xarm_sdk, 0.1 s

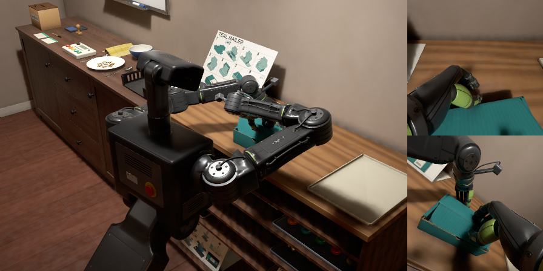R 487 -26 112, 30 -2 -95, 95 -7 30, 29, tips 15 31 123, 21 73 126, 4 75 125, -12 72 122, -27 68 109. L 641 -25 47, -17 -59 -79, -96 -7 26, 18, tips 15 -31 124, 21 -63 126, 4 -64 126, -13 -65 122, -27 -67 109. Base. Camera -675 -811 878, 64 59 -50, 67 -74 -1
right.set_servo_cartesian([486.7, -26.3, 112.4, 162.4, -0.3, 85.7])
right.set_gripper_position(253)
right.move_thumb(15.2, 30.6, 123.0)
right.move_index(21.1, 73.1, 125.6)
right.move_middle(4.2, 75.3, 124.7)
right.move_ring(-12.2, 71.6, 122.0)
right.move_little(-27.3, 67.8, 109.3)
left.set_servo_cartesian([641.2, -24.5, 46.8, 162.0, -33.6, -75.8])
left.set_gripper_position(161)
left.move_thumb(15.1, -30.6, 124.4)
left.move_index(20.9, -63.5, 125.7)
left.move_middle(4.1, -64.2, 125.9)
left.move_ring(-12.7, -64.6, 121.8)
left.move_little(-27.1, -66.7, 109.3)
base.move(0.0, 0.0, 0.0)

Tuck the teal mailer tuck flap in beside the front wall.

right.set_servo_cartesian([481.1, -26.8, 90.9, 173.6, 0.1, 85.7])
right.set_gripper_position(173)
right.move_thumb(15.2, 23.4, 125.0)
right.move_index(21.1, 69.6, 125.6)
right.move_middle(4.3, 69.3, 125.1)
right.move_ring(-12.7, 70.2, 121.5)
right.move_little(-27.3, 72.8, 109.3)
left.set_servo_cartesian([641.3, -24.6, 46.5, 162.0, -33.7, -75.8])
left.set_gripper_position(175)
left.move_thumb(15.1, -28.6, 124.4)
left.move_index(20.9, -63.4, 125.9)
left.move_little(-27.3, -66.3, 109.2)
base.move(-0.1, 0.0, 0.0)
